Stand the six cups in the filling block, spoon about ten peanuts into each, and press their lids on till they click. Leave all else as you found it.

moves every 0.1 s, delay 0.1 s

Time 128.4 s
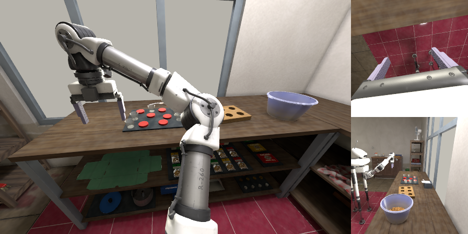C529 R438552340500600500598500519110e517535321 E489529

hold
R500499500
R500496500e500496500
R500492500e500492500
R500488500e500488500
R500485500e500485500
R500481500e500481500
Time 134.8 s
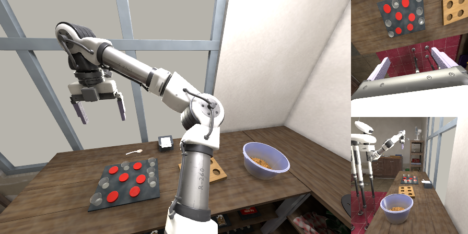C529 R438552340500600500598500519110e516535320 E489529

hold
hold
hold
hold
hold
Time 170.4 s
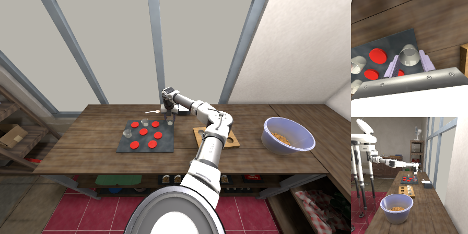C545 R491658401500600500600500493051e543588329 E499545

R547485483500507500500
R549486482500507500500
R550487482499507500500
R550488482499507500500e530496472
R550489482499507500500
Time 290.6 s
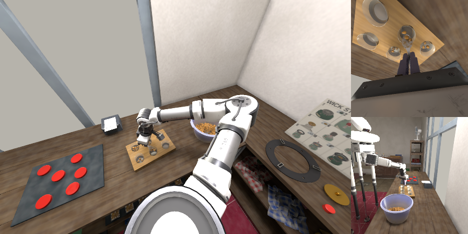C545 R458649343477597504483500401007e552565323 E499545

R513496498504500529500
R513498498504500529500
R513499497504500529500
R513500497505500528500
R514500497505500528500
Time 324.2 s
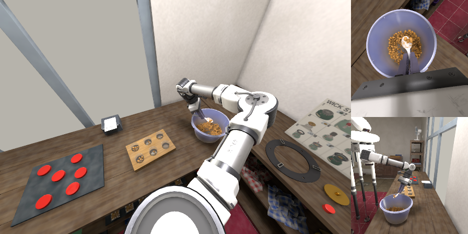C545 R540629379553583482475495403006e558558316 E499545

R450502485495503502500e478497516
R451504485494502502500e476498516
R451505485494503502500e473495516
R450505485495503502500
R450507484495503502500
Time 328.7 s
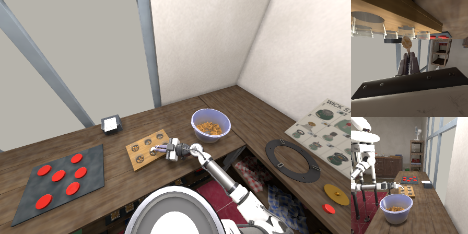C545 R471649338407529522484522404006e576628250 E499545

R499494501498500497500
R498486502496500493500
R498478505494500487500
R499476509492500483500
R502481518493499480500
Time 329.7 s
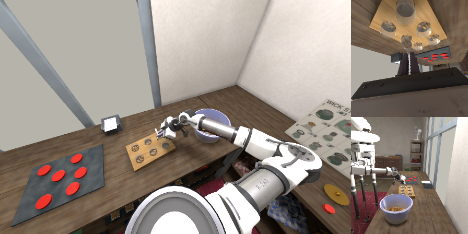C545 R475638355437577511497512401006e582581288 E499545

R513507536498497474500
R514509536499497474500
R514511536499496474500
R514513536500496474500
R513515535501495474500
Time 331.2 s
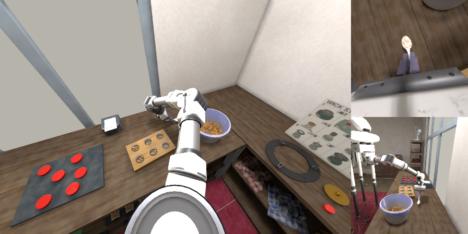C545 R494662406558580518528500404006e516569339 E499545

R507520503502499492500e491524503
R506517501502500493500
R505514500501500495500
R503508501501500497500e500512499
R501505500500500499524
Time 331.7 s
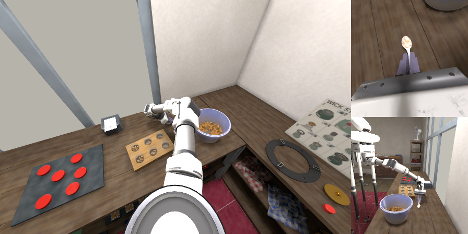C545 R497670408567571521530500404006e511580340 E499545

hold
hold
R500501500
hold
hold
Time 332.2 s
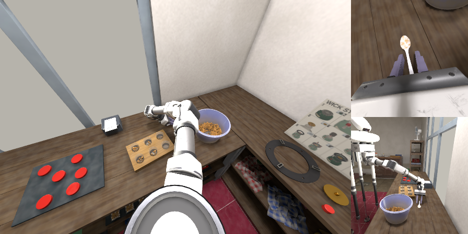C545 R498672408567571521529500404030e511583340 E499545

hold
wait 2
R500492500500500500510
R498485500500500502500
R494482499498500508500
R489486496496500514500
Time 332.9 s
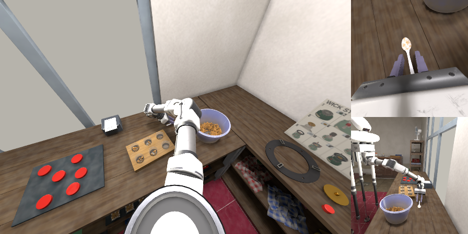C545 R496667408564574520530500405030e514579340 E499545

R487490496495500517500
R486494495494500517500
R488496496495500514500
R491497498497500510500
R495499499498500506500
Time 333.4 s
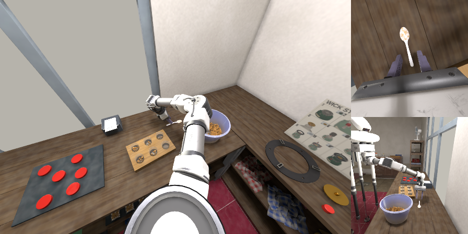C545 R490664406544589514530500405040e522576338 E499545

hold
hold
hold
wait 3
R503502502501499497500
R507506503503498492500
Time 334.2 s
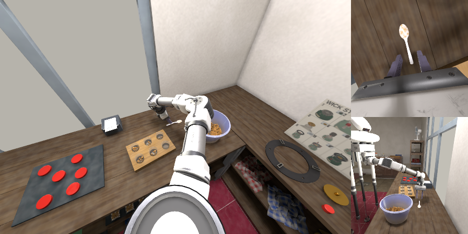C545 R490663406541590513530500405040e524576338 E499545

R510510505504498488500
R511512506505497486500
R511513505505498486500
R510514503504499487500
R508512503504500490500
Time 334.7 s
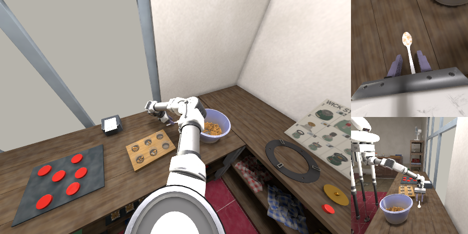C545 R495669408559578521533500406040e517579339 E499545

R506509502503500492500
R504505501502500495500
R502503500501500498493
hold
hold
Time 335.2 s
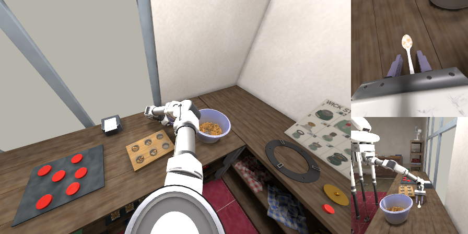C545 R497673409566571524533500406040e512583340 E499545

hold
R500500501500500500493
hold
R500500500500500500493
hold
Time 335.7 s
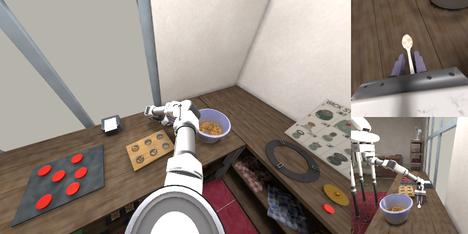C545 R497673409566571524533500406020e512583340 E499545

R500500500500500500493
hold
R500500500500500500496
hold
R500500500500500500497
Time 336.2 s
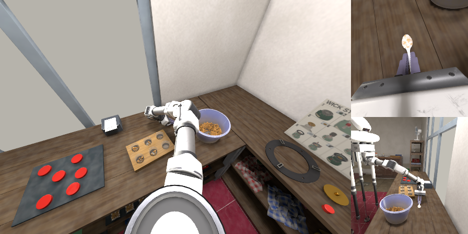C545 R497673409566571524533500406008e512583340 E499545

hold
hold
hold
R500492500
R500483500
R502473499499501501500
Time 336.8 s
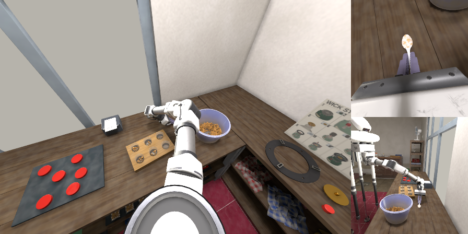C545 R497671409566571524533501406007e512582340 E499545

R504466497499502503500
R509458495498505507500
R513455492497509511500
R517453491496510514500
R519454490496511514500
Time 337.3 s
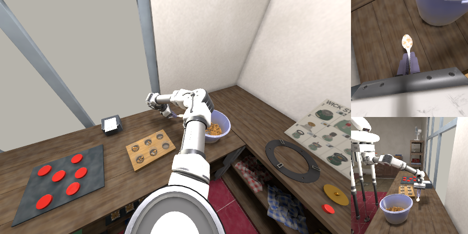C545 R501651406559579516525501403007e522569338 E499545

R521454489497511514500
R522456488497511515500
R525457487498511515500
R528460486499511515500
R533465484499511515500
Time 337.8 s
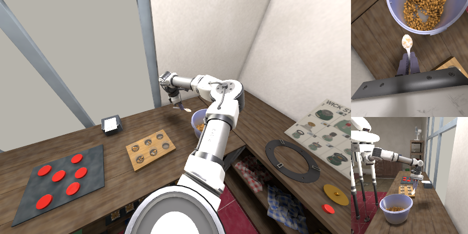C545 R513627400538593503506501400007e540555328 E499545

R538472483500511515500
R542482482500511515500
R544492481501510515500
R541503482501510514500
R535508485502509512500
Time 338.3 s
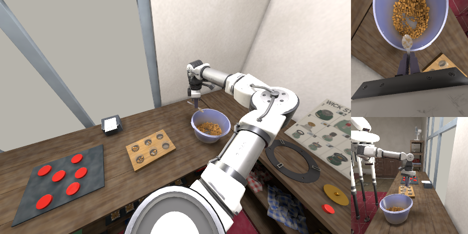C545 R534617391512599499487501401007e561551310 E499545

R524509489501506508500
R516507493501504505500
R507504497500502503500
R503502499
R501501500
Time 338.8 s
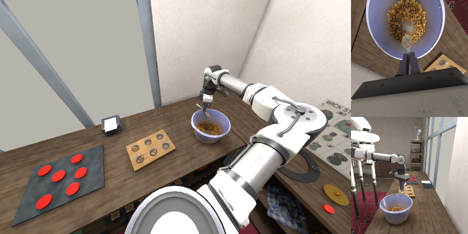C545 R543620387500600500478500402007e571555300 E499545

hold
hold
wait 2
R501501499501498504500
R502502498501496508500
R504503497501493512500
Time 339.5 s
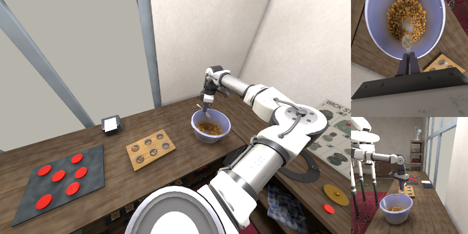C545 R544621386496600501480500402007e572556300 E499545

R504503496501491516500
R505504495501491517500
R505504495501491517500
R504506496501491518500
R502510496501491518500
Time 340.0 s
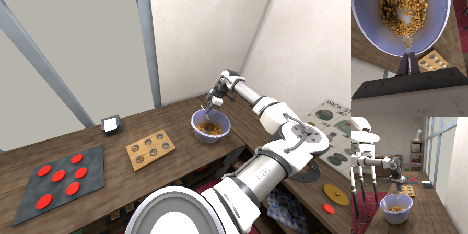C545 R546622384468595500496498400007e578566295 E499545

R498519496501492516500
R494528495501493514500
R489536496501496510500
R487539498500499505500
R489538499500500502500
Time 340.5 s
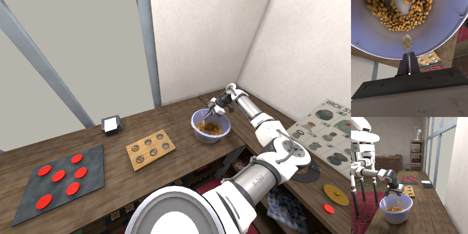C545 R543636382446584497507500400007e579582294 E499545

R494534500
R498530500
R501527500
R504523501
R508519501500500499500
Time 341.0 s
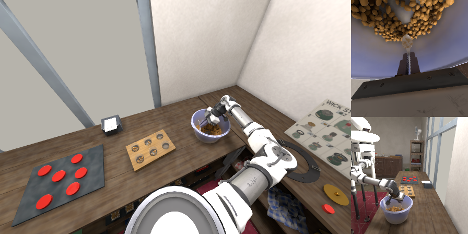C545 R541652382445584497507501400007e578592294 E499545

R516514501500500496500
R523509501500500493500
R527505502501500488500
R526504502501500484500
R521504502502500481500
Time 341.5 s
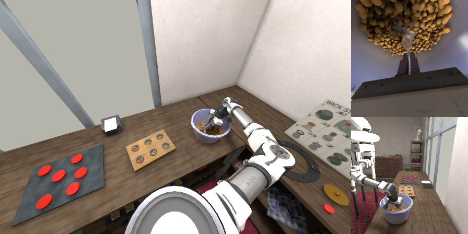C545 R552658383457590497507500400007e577592295 E499545

R515505502502500480500
R511505501501500480500
R508505501501500480500
R507506501502500480500
R507506500502500480500
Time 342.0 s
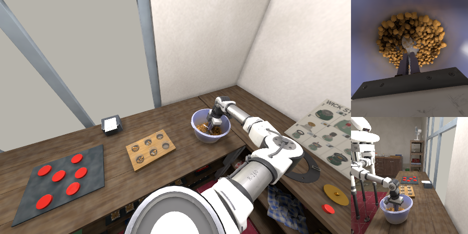C545 R559661384491600500508500400007e578583296 E499545

R506505500502500480500
R506503501501500481500
R506495501501500483500
R505486501501500486500
R503480500501502488500
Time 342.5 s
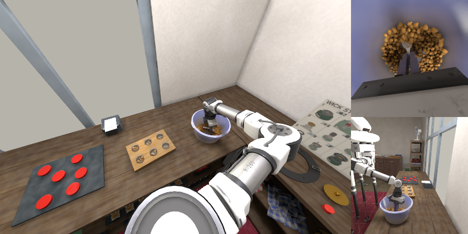C545 R562661384524597502508500400007e575575301 E499545

R500478500500503490500
R498474499500506491500
R497470498500509491500
R494466499500510491500
R492465499499511492500
